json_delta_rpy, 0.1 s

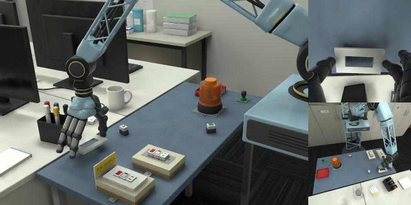R 741 265 55, 1 2 -100, 0 100 2, 114, tips 0 -71 176, 30 99 175, 0 67 178, -30 104 172. Camera -152 989 685, 57 -71 -40, -79 -61 -4

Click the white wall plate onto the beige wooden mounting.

{"arm": {"position": {"x": -0.2, "y": -0.1, "z": 19.8}, "grip": 0.66, "index": {"index_x": 0.0, "index_y": -1.2, "index_z": 0.5}, "ring": {"ring_x": 0.0, "ring_y": -1.0, "ring_z": 0.3}}}
